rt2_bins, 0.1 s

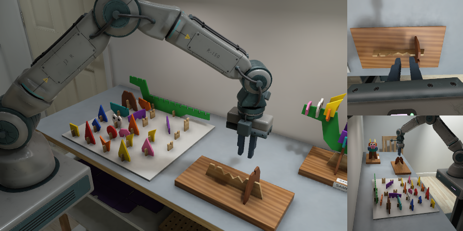R 426 -479 154, 0 0 -100, 1 -100 0, 18. Base. Camera -261 -702 653, 73 49 -48, 55 -83 -2

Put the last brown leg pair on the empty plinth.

0 134 145 129 128 128 139 203 128 128 128
